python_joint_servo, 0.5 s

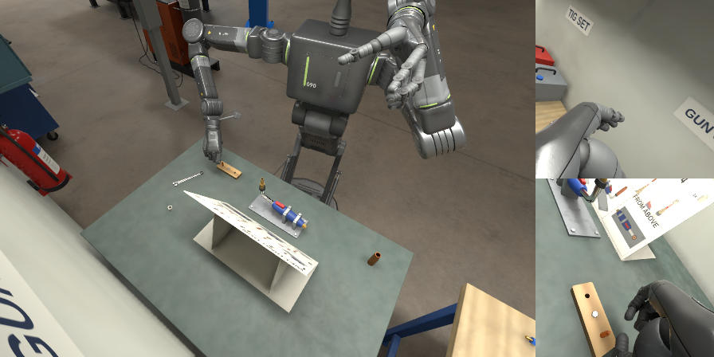R joints 86 88 -126 124 38 -24 38, 320 -335 61, 0 -1 -100, 90 44 0, 9, tips 17 30 107, 18 64 108, 6 44 74, -10 40 66, -21 39 59. L joints 90 25 -29 115 29 -112 115, 488 148 659, 76 -57 -31, -61 -79 -4, 96, tips 15 12 123, 21 -106 124, 4 -106 125, -13 -107 122, -28 -104 102. Torso joints 377. Base. Camera 916 159 878, -57 -25 -79, -42 91 1
right.servo_j([1.500, 1.540, -2.198, 2.163, 0.666, -0.426, 0.665])
right.gripper.move(0.009)
right.move_thumb(0.017, 0.030, 0.107)
right.move_index(0.018, 0.064, 0.108)
right.move_middle(0.006, 0.044, 0.074)
right.move_ring(-0.010, 0.040, 0.066)
right.move_little(-0.021, 0.039, 0.059)
left.servo_j([1.570, 0.435, -0.514, 2.004, 0.500, -1.957, 2.015])
left.gripper.move(0.096)
left.move_thumb(0.015, 0.012, 0.123)
left.move_index(0.021, -0.106, 0.124)
left.move_middle(0.004, -0.106, 0.125)
left.move_ring(-0.013, -0.107, 0.122)
left.move_little(-0.028, -0.104, 0.102)
torso.move(0.377)
base.move(0.000, 0.000, 0.000)

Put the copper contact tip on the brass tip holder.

right.servo_j([1.484, 1.527, -2.211, 2.146, 0.701, -0.377, 0.577])
right.move_thumb(0.018, 0.030, 0.106)
right.move_middle(0.006, 0.043, 0.074)
right.move_little(-0.021, 0.039, 0.060)
